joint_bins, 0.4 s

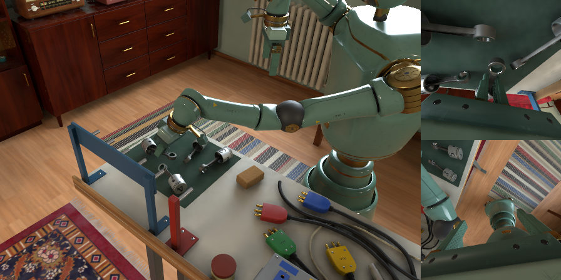R joints 134 5 -96 88 -90 107 -133, 406 56 1139, 0 0 -100, 0 -100 0, 110. L joints 73 -7 13 42 19 -93 170, 744 209 911, 45 -10 -89, 52 84 17, 11. Torso joints 283. Camera 648 1024 1606, -6 -78 -62, -100 5 3

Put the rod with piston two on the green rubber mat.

128 128 128 128 128 128 128 255 127 129 127 123 127 135 126 0 128
